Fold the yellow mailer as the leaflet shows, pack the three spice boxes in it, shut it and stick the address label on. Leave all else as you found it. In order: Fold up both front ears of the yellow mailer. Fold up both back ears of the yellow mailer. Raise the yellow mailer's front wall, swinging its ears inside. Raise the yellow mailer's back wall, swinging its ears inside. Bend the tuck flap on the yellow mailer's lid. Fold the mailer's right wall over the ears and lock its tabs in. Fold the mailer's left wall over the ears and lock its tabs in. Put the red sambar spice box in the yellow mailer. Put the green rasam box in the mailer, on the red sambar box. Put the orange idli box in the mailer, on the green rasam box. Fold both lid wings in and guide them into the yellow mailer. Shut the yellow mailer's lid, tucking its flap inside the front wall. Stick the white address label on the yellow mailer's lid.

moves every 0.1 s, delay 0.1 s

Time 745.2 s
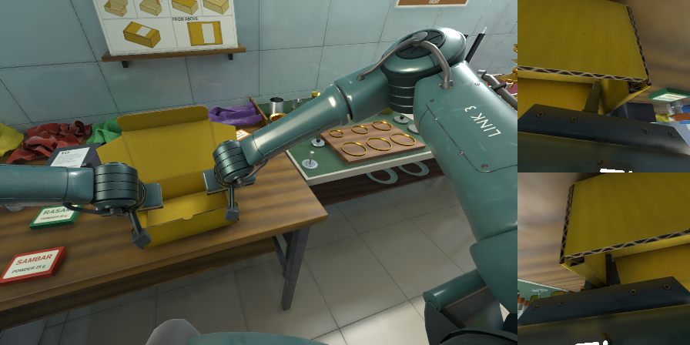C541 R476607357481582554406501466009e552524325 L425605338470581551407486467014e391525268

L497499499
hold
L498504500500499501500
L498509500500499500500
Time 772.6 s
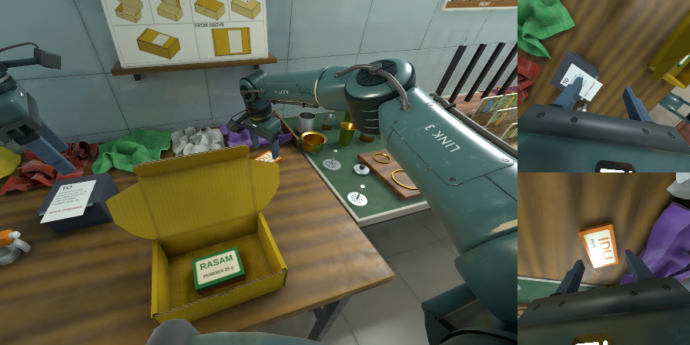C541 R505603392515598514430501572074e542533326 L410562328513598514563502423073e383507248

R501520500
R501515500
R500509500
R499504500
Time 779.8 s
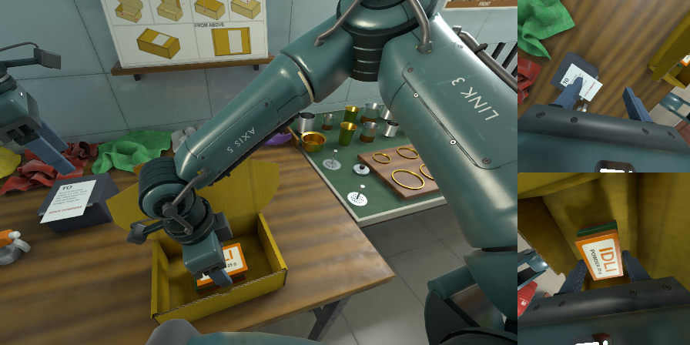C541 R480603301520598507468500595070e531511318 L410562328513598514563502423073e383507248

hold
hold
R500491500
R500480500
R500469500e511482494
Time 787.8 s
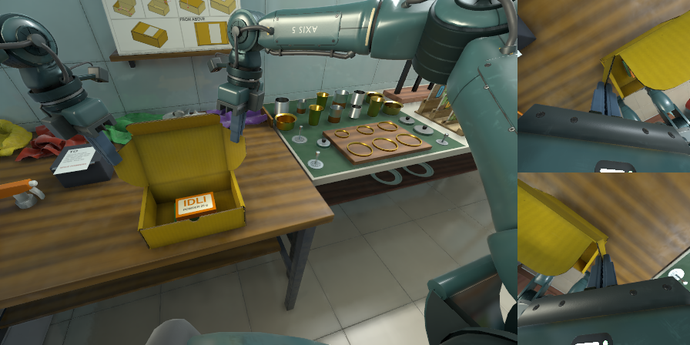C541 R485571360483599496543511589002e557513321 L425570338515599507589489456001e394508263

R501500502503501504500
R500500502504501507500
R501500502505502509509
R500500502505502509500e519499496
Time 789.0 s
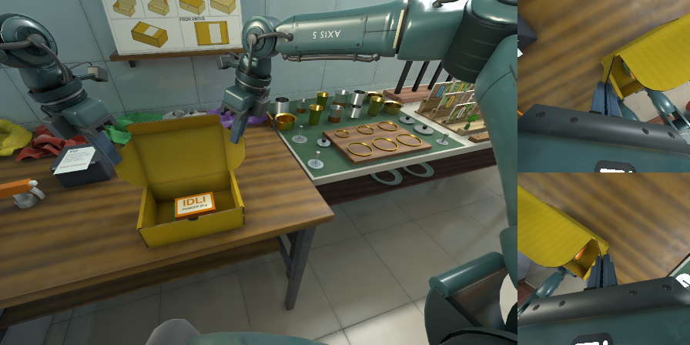C541 R485571360471596506549509587002e566512319 L425570338514599509590490458001e394508262

R497502493502518498500 L506502496501484503500
R497502493503519498500 L506502496501483503500
R496502493503519498500 L507502496501483503500
R496502494502519499500 L507501497501482503500e504494499
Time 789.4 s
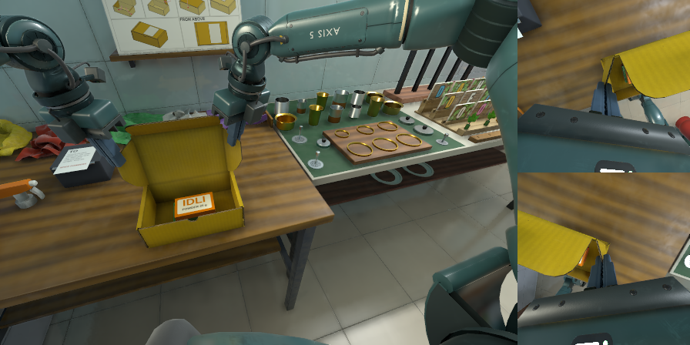C541 R484571357476596517570505571002e564506317 L427570336509599513597494478001e395504261

R496502495502518499500 L507501497502482503500
R496502495503519499500 L507501497502481502500
R497502494503519500500 L508502497503481502500e507493500
R498503494504518500500 L508502497504482502500e504496501
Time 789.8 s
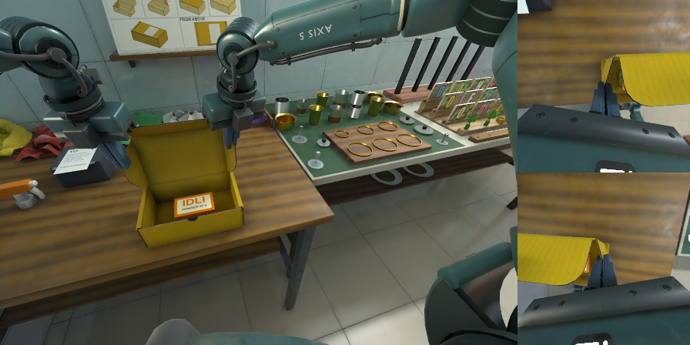C541 R482571355483595527587501550002e559500314 L431571335501598518600498503001e397500260

R498503493505517501500e491494497 L508503497505483502500e504494499
R499504493506516502500e493496498 L507504496507484502500
R500506491508513503500e496497497 L506505494509487502500e502492494
R502507490511509504500e499498498 L505507491512491503500e497496492
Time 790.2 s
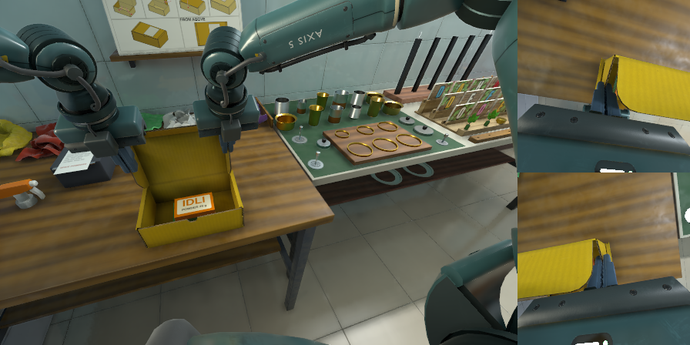C541 R481572352489591539596500527002e555496312 L434572334493596525596500528001e400497259

R504509488513505504500e503501501 L503509489514495503500e493498491
R506511488515502505500e503504503 L503511488516498504500e491501492
R506512488516501505500e499504503 L502512488516499505500e488508495
R506514489516500505500 L502514488516500505500e485516500
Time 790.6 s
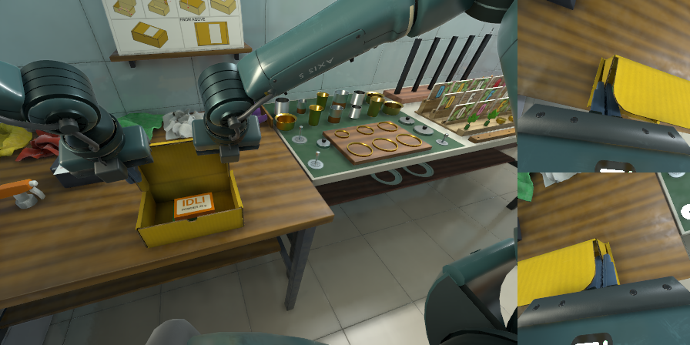C541 R481574347486580559598502521002e555496311 L436575330485588545594498534001e397496255

R506515490516500504500e490511508 L501515489516501505500e485520504
R506516491515500504500e490519514 L501515490516501504500
R505515493513500503500e488519514 L501513493513501504500
R505513495509500502512e488514509 L500510495510500503500
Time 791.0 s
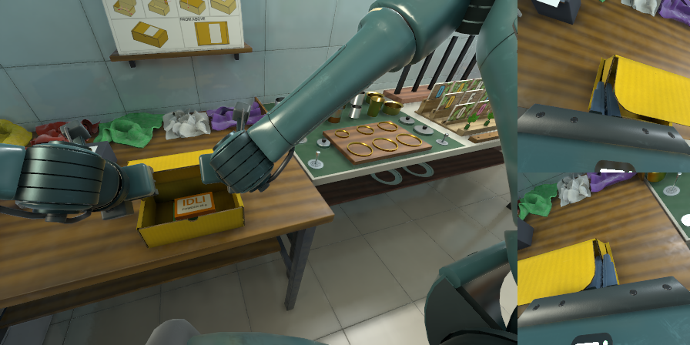C541 R483578343480560577597503523002e552499314 L438581325480572567595497532001e393502257

R503509498504501501500 L500506497
L500503499501500500500
hold
R501500498499500500500
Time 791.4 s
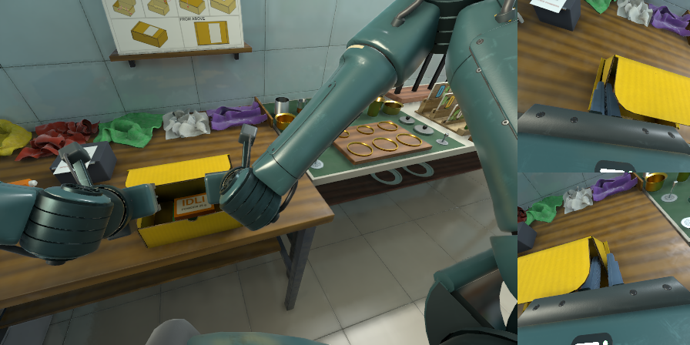C541 R483581341479552583597503523014e548503316 L438583324478564574595497532001e393505260

R504497489498499499500 L500501500499500499500
R509494481497498498500
R521493482496498498500e521489493
R531494490495498497500e537490492
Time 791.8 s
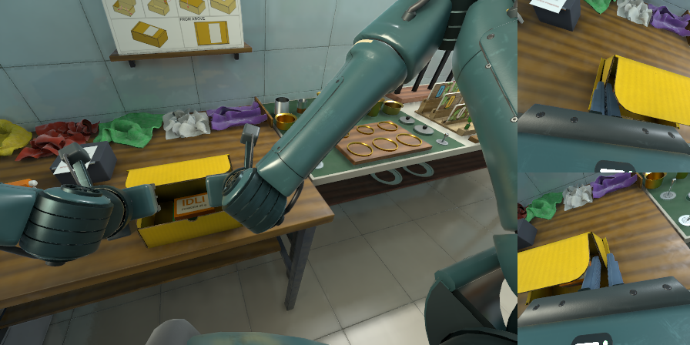C541 R485580337478555581597502524014e550502316 L438583324478564574595497531001e393505259

R525495506491499496500e548501495
R511496521486499495500e548513499
R500496528482499495500e535515500
R496496528481499495500e518508499
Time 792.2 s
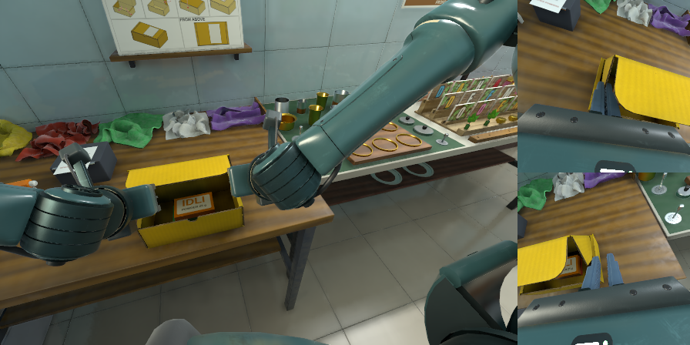C541 R495578338480566573597500526014e567502314 L438583324478564574595497531001e393505260

R494494527482499495500
R493493526483499495500
R493494526482499495500
R492495524482499494540
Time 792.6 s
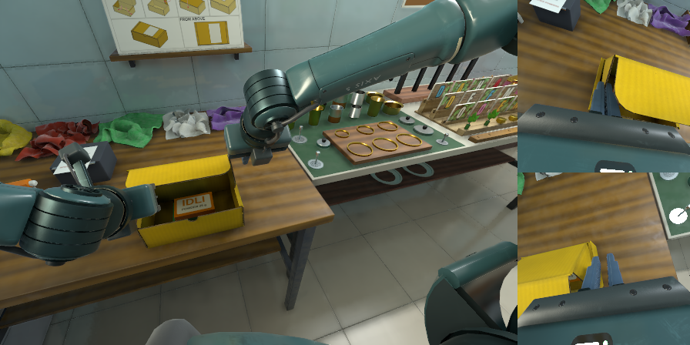C541 R493576350485584552596500527014e571504314 L438583324478564574595497531001e393505259

R486496516482500494540
R477498507482500495540
R469500499482500495540
R464502494482500495539
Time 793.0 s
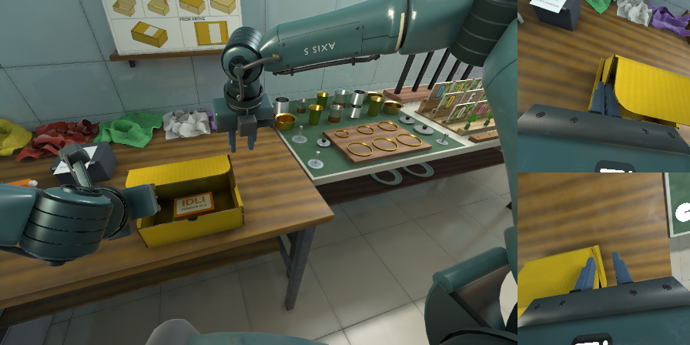C541 R487574357493596527596500527036e561507318 L438583324478564574595497531001e393505259

R462502491482500495500
R463502490484500495500
R471505487489500496500
R481508486494500498500
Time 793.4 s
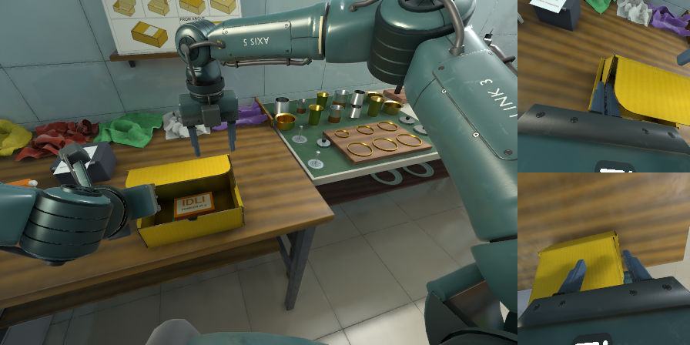C541 R472575354500600501596500527072e539514321 L438583324478564574595497531001e393505259

R491506491
hold
R500500500500500500500
hold
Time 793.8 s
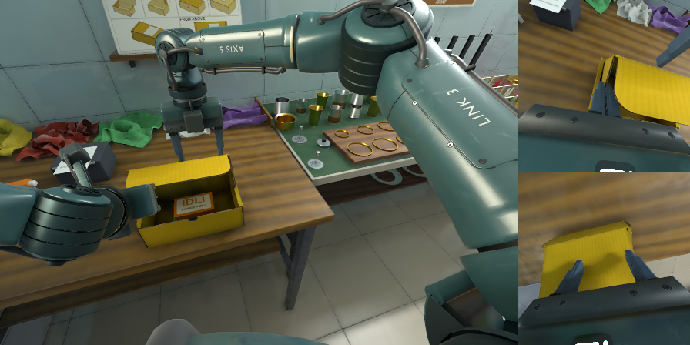C541 R467577350502600495596500527075e534516321 L438583324478564574595497531001e393505259

hold
R500502498
R501504496
R501504496
R501503498 L500502500499500499512
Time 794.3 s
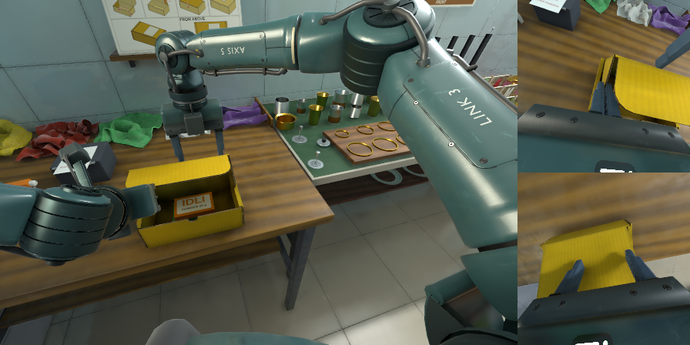C541 R467578348502600495596500527075e534516321 L438583324478564574595497531001e393505259

hold
hold
L500499500500500500500
R500500499 L500498498
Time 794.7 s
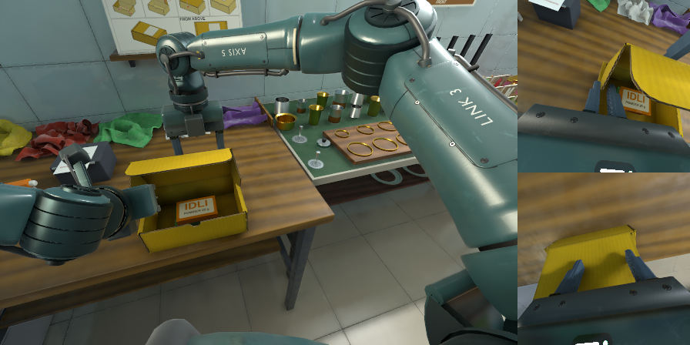C541 R467578348502600495596500527075e535516321 L438584324478565573595497531013e393505259

L502495491500501501500
L502491483500502501500
L491488477500502501500e480502477
L479486477499502501500e464513464
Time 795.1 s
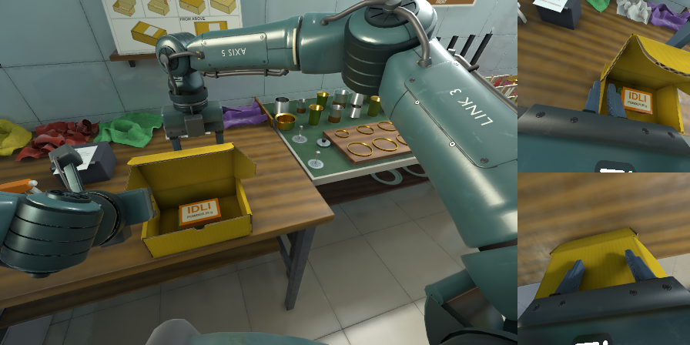C541 R467578348502600495596500527075e535516321 L438581319479564574596498530013e392504257

L479476486497501500500e468509460
L487465496495501499500e485494465
L499458503494501499500e499481475
L508459506493501499540e509478488
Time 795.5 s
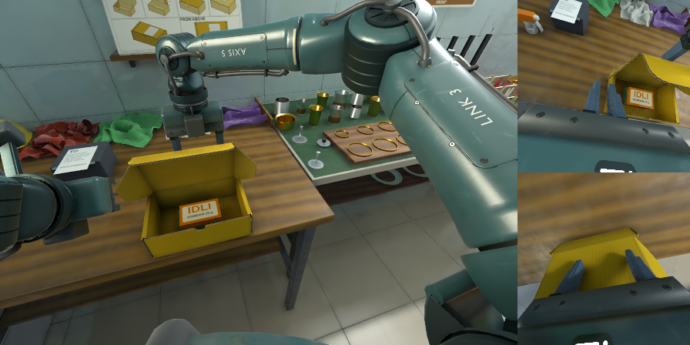C541 R467579348502600495596500527075e535516321 L431569314480568570596499528013e381506242

L523474509494500499540e520479510
L536491512496500499540e530481528
L544502513497500500539
L543506512497500499500
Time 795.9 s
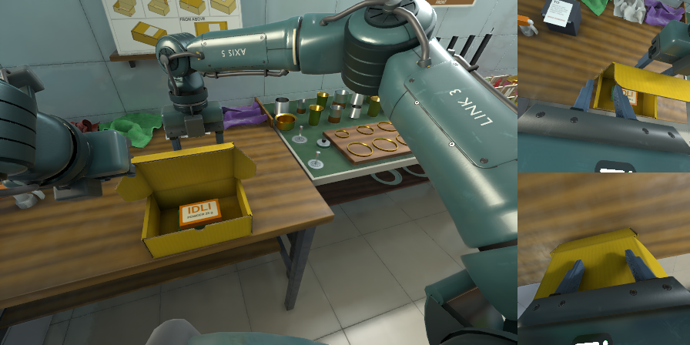C541 R467579348502600495596500527075e535516321 L442560318482574565596500527040e388497244

L531512509497500499500
L517517506497500499500
L506513503
hold
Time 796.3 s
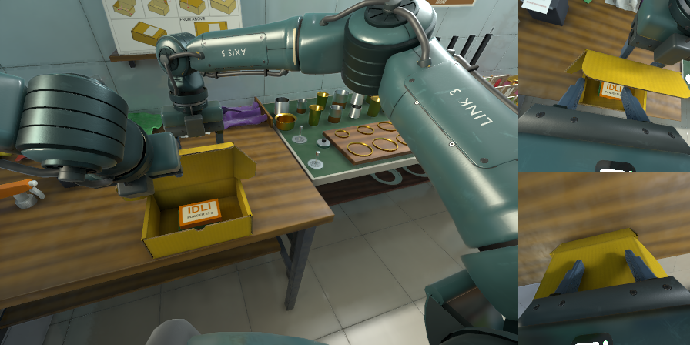C541 R467579348502600495596500527075e535516321 L453566321482577561596500528066e399496257

L500500500
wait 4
L499500501
hold
hold
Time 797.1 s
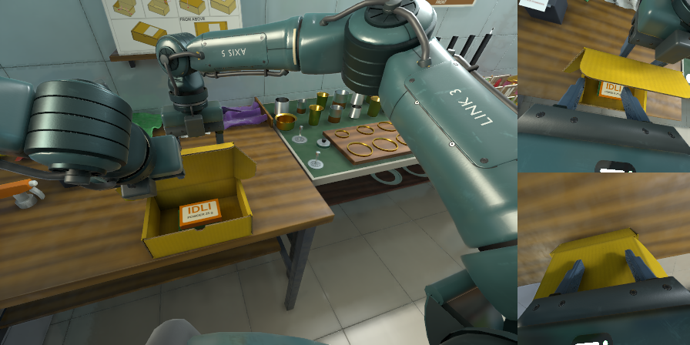C541 R467579348502600495596500527075e535516321 L453566321482577562596500527066e400496258

hold
R504498510 L494500497498503500464
R507495521 L487500495496506500500e484502486
R508490530 L479501493493509500500
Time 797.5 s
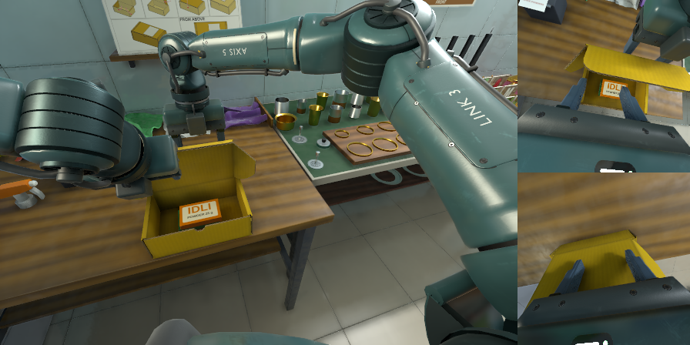C541 R468578351502600495596500527075e535516321 L451566321484578561597500525056e398497257

R509484534 L475501491492511500500
R516477531500499501500 L473501491491511499500
R526472523501498501500 L474501492491511500500
R534471514502494502500 L479499497491512500500
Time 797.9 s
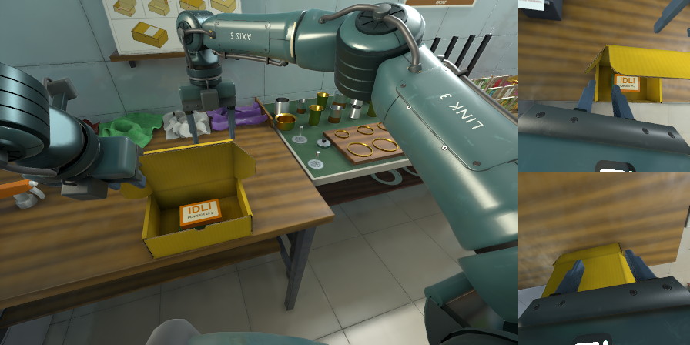C541 R474570363501600494596501528075e533518321 L441567317493585553600502510030e387501247

R537472506502488503460 L484497503491512500500
R537475500502484504460 L488495509490512500500
R534479496503482505461e544486495 L491494512490512500500
R524488490503482505500 L493493513491512500500
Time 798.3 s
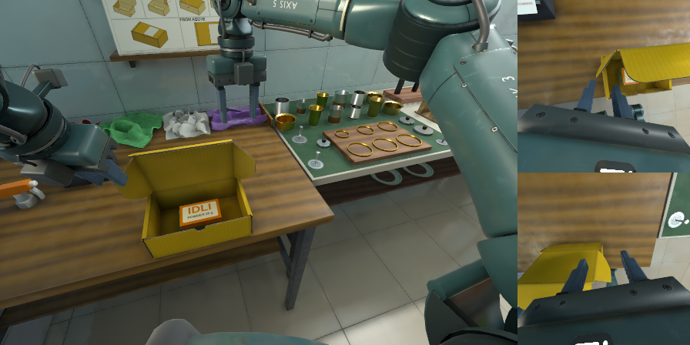C541 R489559365497600498589504545055e548512321 L434565319502591541600501492030e381506243

R513496485503482505500 L493493513491512500500
R505501482504481504500 L493493514491512500500
R502504480504482504500 L493493514491512501500
R501504479504482504500 L493493513491512501500
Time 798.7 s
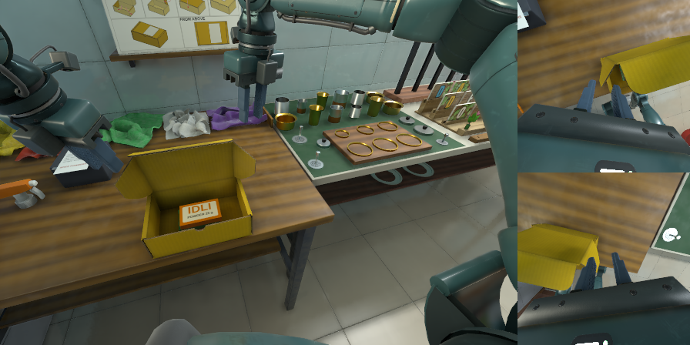C541 R495557359490600502573506568030e562509319 L431562325508596527597499474030e383508248

R502504480503482504500 L493493513492512500500
R501503484502485504500 L494494511493510500500
R500503488502490503500 L495496507495507500500
R500502493501494501500 L497498504
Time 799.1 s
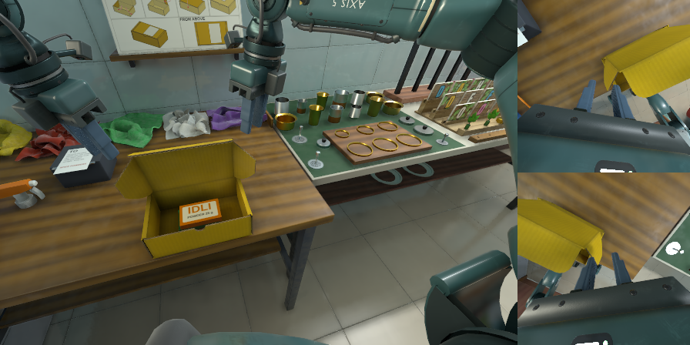C541 R495559352484599503555506583030e571511318 L429559329512598514591495459030e387509255

L499499502499501500500
R500500499
hold
hold
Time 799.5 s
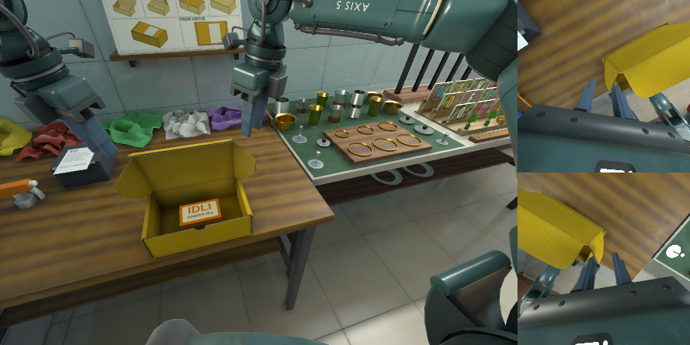C541 R495559350484599503552506585030e572511317 L428559330512599512590494458030e388509257

hold
R501504496504500502492 L501504495504500501492e495496491
R502508490509500503500 L503508490509499503500
R504512484514500504500 L506512485514498504500
R504515483516501505500 L507515483516497504500
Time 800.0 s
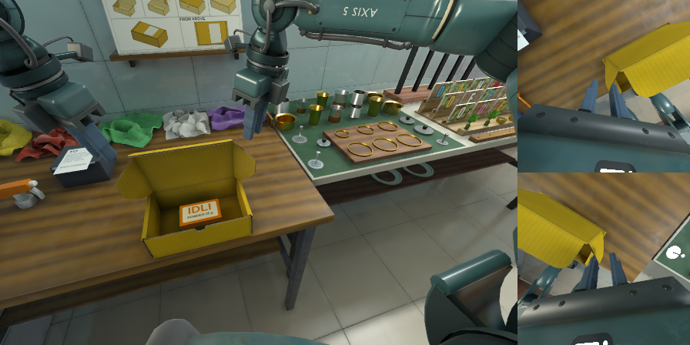C541 R495561348481598509552502586022e576512316 L429561328510598518591499458022e386508253

R502521487514500504500 L507521487514498503500
R499525492510500503500e507504498 L506525494511499502500
R496525500505500502500e500503501 L504525502506499501500
R495519504502500501500e496505504 L502520506
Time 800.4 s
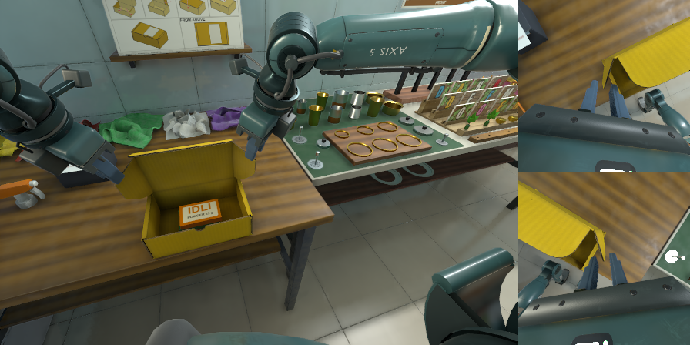C541 R496569343476593529552487584022e583513314 L432569323504592538592512462022e381509246

R497511503 L501511505
hold
R500500500
R500500500500500500478 L499500500500500500478
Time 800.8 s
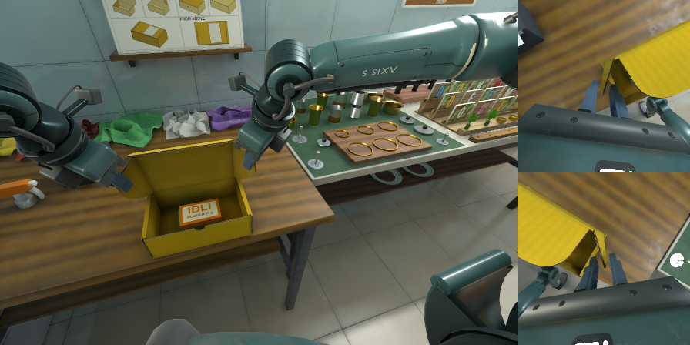C541 R495574344475592531552486584022e582514315 L432574325504592540592512463022e381511248

L499500500
hold
hold
hold
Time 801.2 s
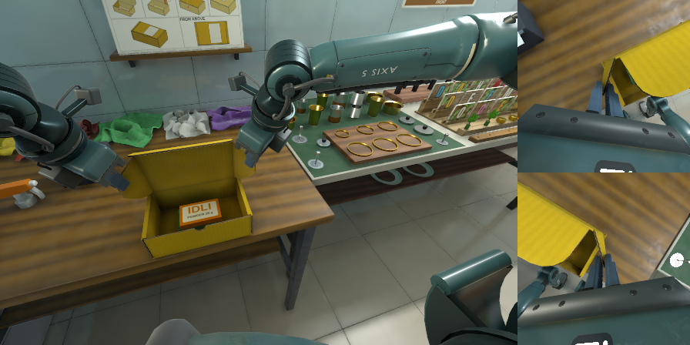C541 R495574344475592531552486584003e582514315 L432574325504592540592512463003e381511248

hold
hold
hold
R499500501498504500500 L501499502499496499500
R496499502496509501500 L502498503497491497500
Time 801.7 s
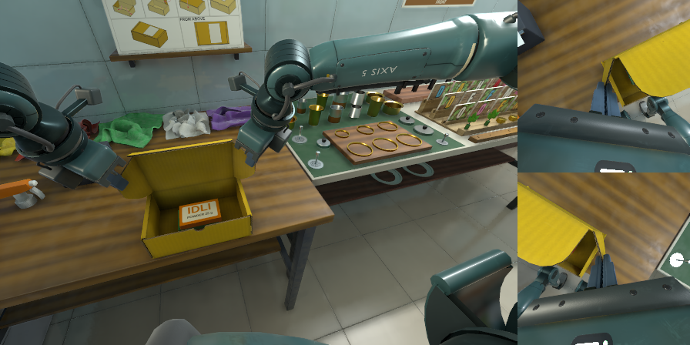C541 R495574344475592531552486584002e582514315 L432574325503592540592513463001e381511248

R494499502495514501500 L503498504496487496500
R493499501494517501500 L504498504496485496500
R493498501494518501500 L504498504496484496500
R492498502495518501500 L503497506497483497500e511492509
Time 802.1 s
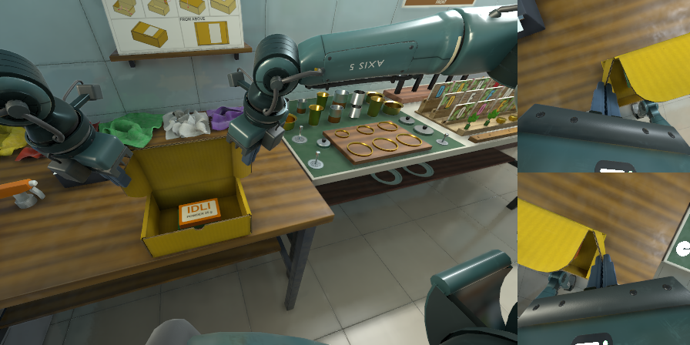C541 R492574345480594529567492574002e577513316 L433574326501594535597507479001e384510252

R490498503495518500500 L503497507497483497500e512492510
R490497504495519500500 L503497507497483497500e512494510
R490498504495519500500 L503497507497483497500e512495510
R490498503496518500500 L503497507498483498500
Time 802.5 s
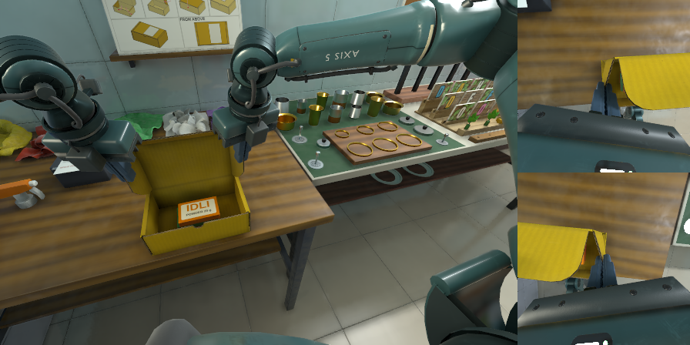C541 R488573346486596526584498554002e569511318 L435573329497596529600502503001e389507256

R491499503498518500500 L503498507500482499500
R492500501500517501500 L503499505502483499500
R494503498505514503500 L503502501507486500500
R497506496510511504500e497490496 L503505497512489502500
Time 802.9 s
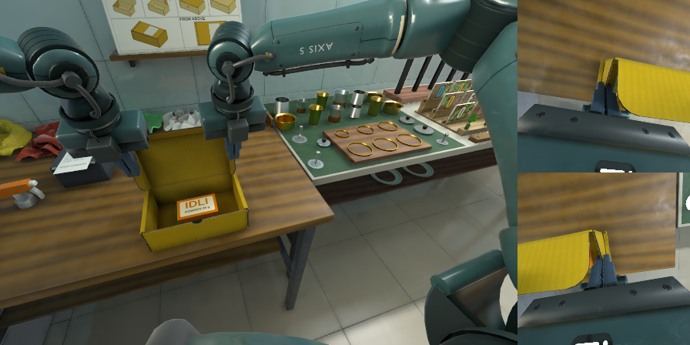C541 R484572347492596526595500530002e562509319 L436572331492596526596500527001e394505260

R500509494514506505500 L503508494516493504500
R503511493516502505500 L501509492518497505500
R504513492517500505500 L500512491519500505500
R504514493518499505500 L499512491519500506500
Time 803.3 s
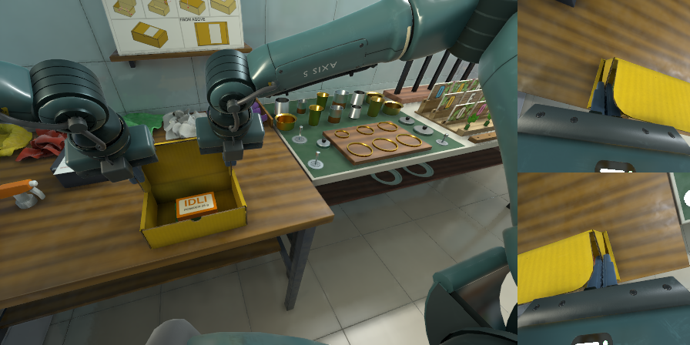C541 R483576345488588546598502522002e561506317 L438575330484589544593498537001e394501258

R504515495518499505500 L499514492519500506500
R504516496517499505500 L499515493518501506500
R503515497515499504500 L499514494516501505500
R503512497512499504500e489508505 L499511496513500504514e503510510
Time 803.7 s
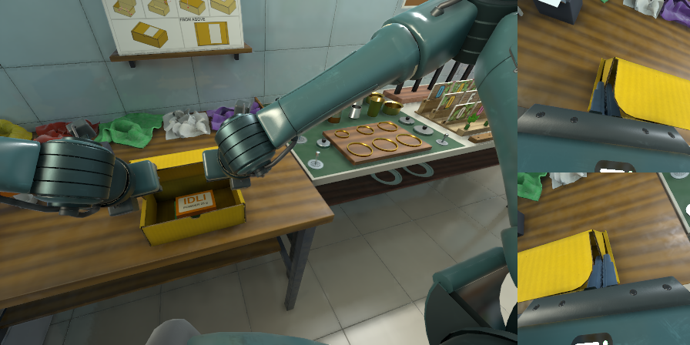C541 R484581342480571567597503526002e560507318 L438581327477572566594498535001e395502259

R503508498507500502500 L499506497508500502500e502505506
hold
L501501499500500499500
L501500498
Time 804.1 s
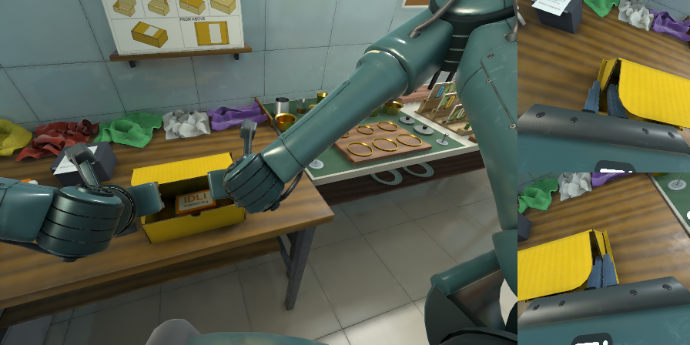C541 R484584341478562575596503526002e556509319 L437584326475562574594497534015e396505262

L503496490500501501500
L502492481499503502500
L491490475499503502500e479500478
L478489475497502501500e464510465
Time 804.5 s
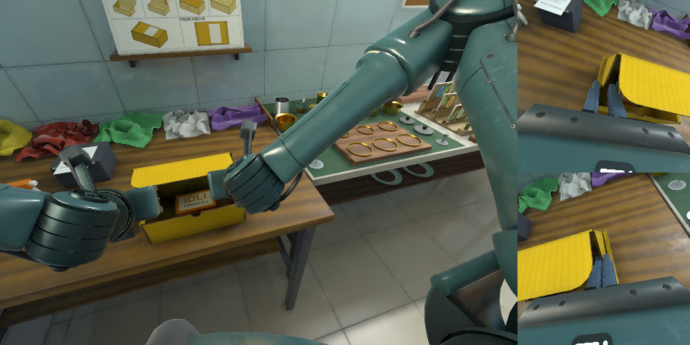C541 R484584341478562575596503527002e556509319 L438582322476562574595498533015e395504260

L479486483492501499500e467508462
L488480494486501496500
L497476500483500495500
L501475501483500495500
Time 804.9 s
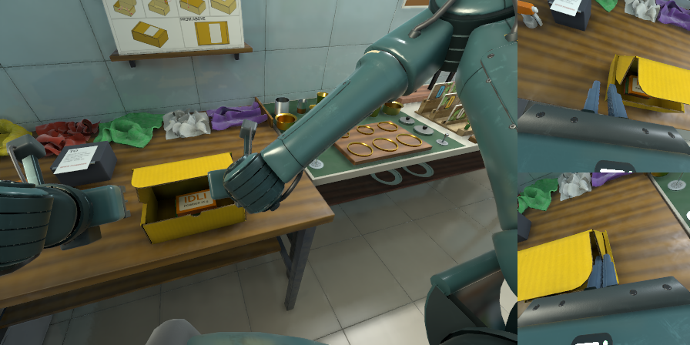C541 R484584342478562576596503526002e556508319 L431576314478571567595500531015e383505246

L503476501483500495500
L505477502482500494540
L513484505482500494540
L522492508482500494540
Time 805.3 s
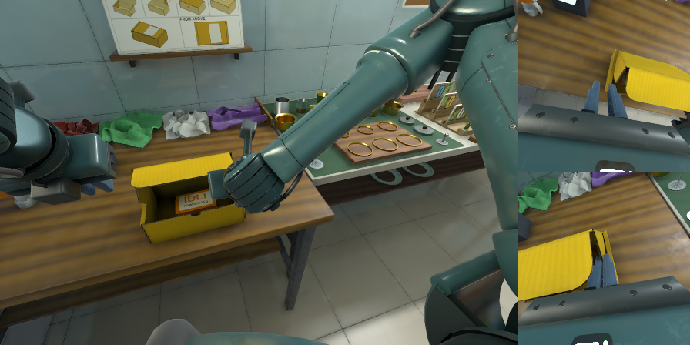C541 R484584341478562576596503527002e556508319 L432565315485587547595500530020e385500242

R500501500 L530498511482500495533
L533500512482499495500e529498536
L534501513483500494500e530502536
L531502512483500494500
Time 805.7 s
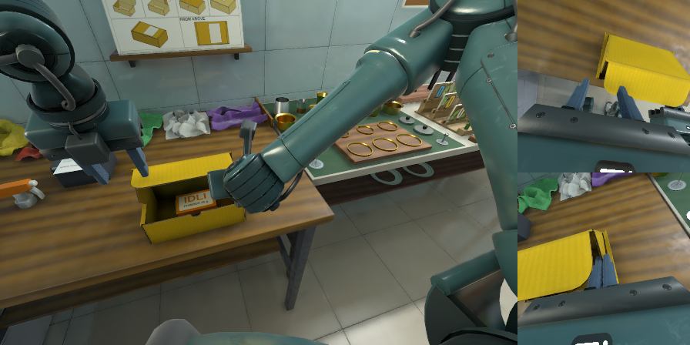C541 R484584341478562576596502527002e556508319 L443563319492597522595500531056e395498255

L521506508486500495500
L510510504490500497500
L503507501495500498500
L500503500
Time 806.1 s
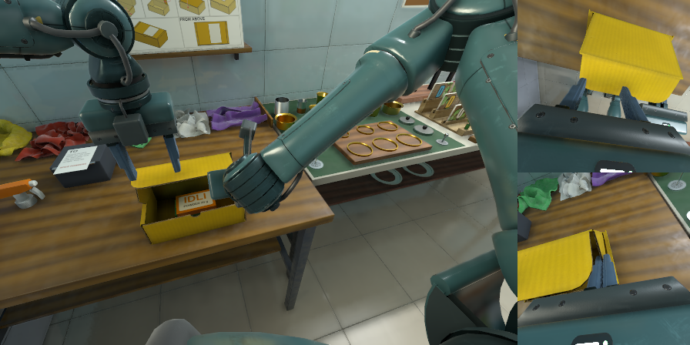C541 R484584341478562575596502527002e556508319 L453565322500600502595500530062e403502266

L500500500500500500500
hold
L500501500
L500504501
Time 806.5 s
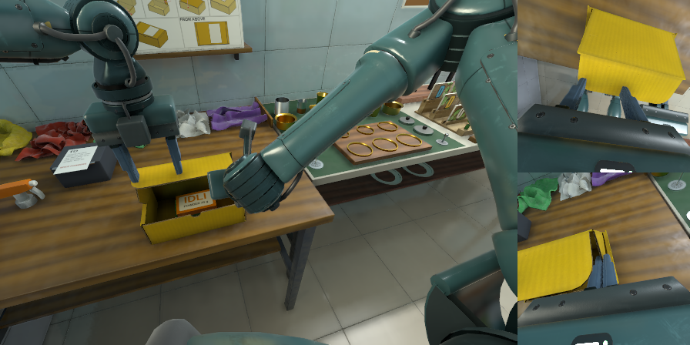C541 R484584341478562575596502527002e556508319 L453566322500600500595500530062e403503267

L500508503500501500500
L501507502
R500501500499500501513 L500504501
hold
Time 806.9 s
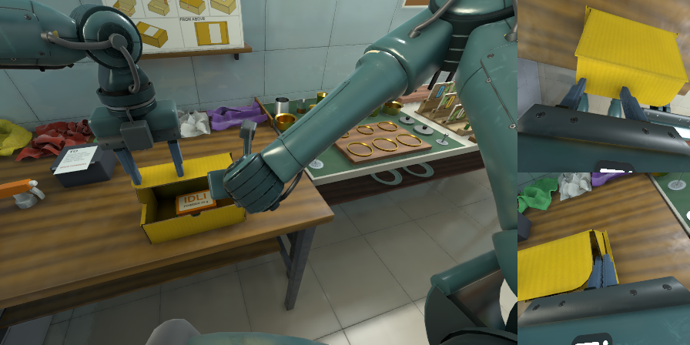C541 R484584341478562575596502527002e556508319 L453568323500600500596500529062e403504268

hold
L500501500
R501499499
R504495491500499499500
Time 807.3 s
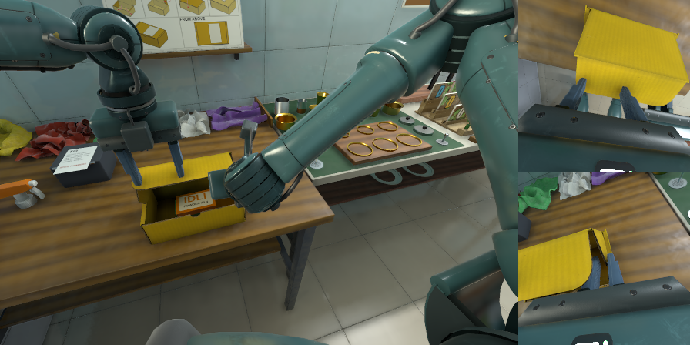C541 R484584341477562575596503526015e557509319 L453568323500600500596500529062e403504268

R510492484501498498500
R522490486501498498500
R531491495499498497500e535492489
R524494511493499496500e539497489
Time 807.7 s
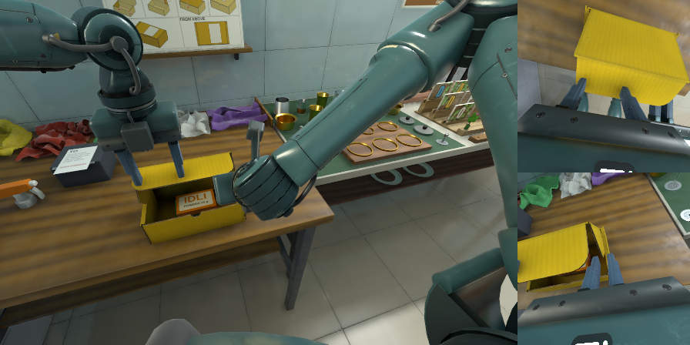C541 R489581337477562575596501529015e561507318 L453569323500600500596500529062e404504268

R510496524487500496500e534506494
R499496532484500495500e519506498
R494496532483500495500
R492495531483500495500
